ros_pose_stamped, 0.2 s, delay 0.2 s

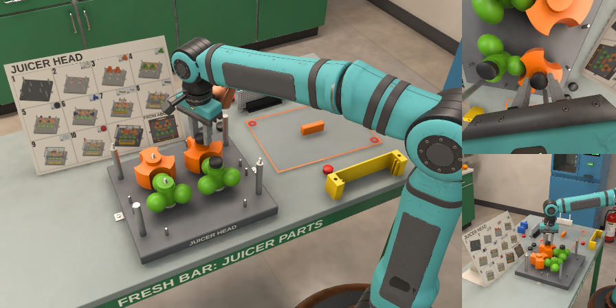R 571 237 124, 0 0 -100, 92 40 0, 33. Base. Camera -253 559 884, 66 -32 -68, -45 -89 -1
pose: {position: {x: 0.5708, y: 0.2368, z: 0.1237}, orientation: {x: 0.548, y: 0.837, z: -0.001, w: 0.001}}
gripper: {position: 0.0331}
base: {forward: 0.0000, left: 0.0000, turn_left: 0.000}

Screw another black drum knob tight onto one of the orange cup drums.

pose: {position: {x: 0.5696, y: 0.2357, z: 0.1233}, orientation: {x: 0.879, y: 0.477, z: 0.000, w: 0.002}}
gripper: {position: 0.0266}
